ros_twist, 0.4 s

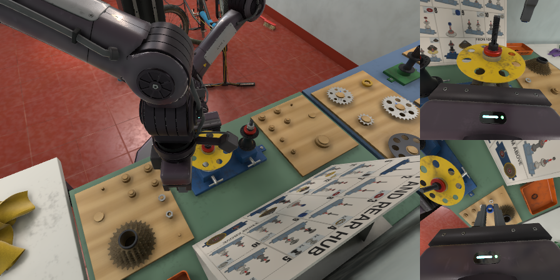R 511 -146 195, 1 0 -100, 89 -47 0, 16. L 423 -38 99, 94 -25 -21, -26 -97 0, 24. Base. Camera 746 -216 653, -53 30 -80, 49 87 0

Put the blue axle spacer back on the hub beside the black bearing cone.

right_twist: {linear: {x: -0.124, y: 0.154, z: 0.072}, angular: {x: -0.01, y: 0.00, z: 0.46}}
right_gripper: {position: 0.000}
left_twist: {linear: {x: 0.000, y: 0.000, z: 0.000}, angular: {x: 0.00, y: 0.00, z: 0.00}}
left_gripper: {position: 0.000}
cmd_vel: {linear: {x: 0.000, y: 0.000}, angular: {z: 0.000}}
